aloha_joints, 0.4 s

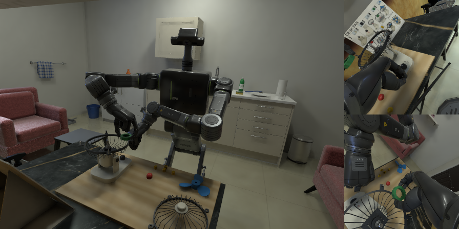R joints 93 44 -88 89 122 -71 -60, 473 -136 965, 0 0 -100, -18 98 0, 41, tips 15 18 124, 24 75 125, 6 75 125, -10 43 56, -22 41 51. L joints 67 -1 -91 107 30 -83 70, 331 -170 838, 0 0 -100, -81 59 0, 0, tips 15 -42 124, 24 -50 125, 7 -51 125, -10 -42 60, -22 -40 55. Torso joints 273. Base. Camera 1086 239 1267, -92 -27 -28, -30 95 6
[1.170, -0.010, -1.589, 1.864, 0.518, -1.456, 1.222, 0.00, 0.015, -0.042, 0.124, 0.024, -0.050, 0.125, 0.007, -0.051, 0.125, -0.010, -0.042, 0.060, -0.022, -0.040, 0.055, 1.631, 0.762, -1.544, 1.548, 2.123, -1.246, -1.056, 0.43, 0.015, 0.018, 0.124, 0.024, 0.075, 0.125, 0.006, 0.075, 0.125, -0.010, 0.043, 0.056, -0.022, 0.041, 0.051, 0.273, 0.000, 0.000, 0.000]

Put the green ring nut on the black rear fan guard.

[1.171, -0.009, -1.589, 1.868, 0.516, -1.458, 1.225, 0.00, 0.016, -0.045, 0.123, 0.023, -0.047, 0.124, 0.006, -0.049, 0.124, -0.010, -0.042, 0.060, -0.021, -0.040, 0.055, 1.629, 0.768, -1.536, 1.337, 2.203, -1.535, -1.462, 0.28, 0.016, 0.032, 0.121, 0.023, 0.067, 0.124, 0.006, 0.069, 0.124, -0.011, 0.043, 0.056, -0.021, 0.041, 0.052, 0.272, 0.000, 0.000, 0.000]
